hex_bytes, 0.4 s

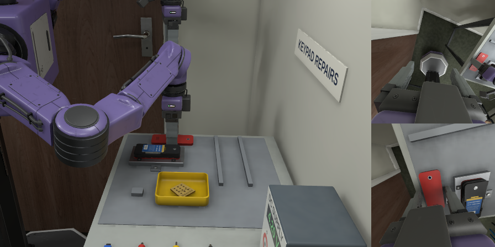R -27 464 864, 0 100 0, -2 0 -100, 60. L -40 286 1123, 0 100 0, 14 0 -99, 94. Camera 481, 1 44 90, 100 -2 0

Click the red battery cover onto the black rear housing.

8037FF8118008008005C9800800800800800800000
